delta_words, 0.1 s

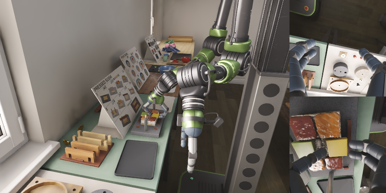R 62 585 1023, 0 100 0, 97 0 -23, 41, tips 0 -29 129, 12 29 130, -12 28 130. L 134 417 502, 0 100 0, -9 0 -100, 92, tips 0 55 145, 12 -54 147, -12 -54 146. Base. Camera 1428, 0 41 91, 100 0 0

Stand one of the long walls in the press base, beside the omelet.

R right 0 open 4t500498500i500502500m500503500 L right 0 open 1t500500500i500500500m500500500 B500500500
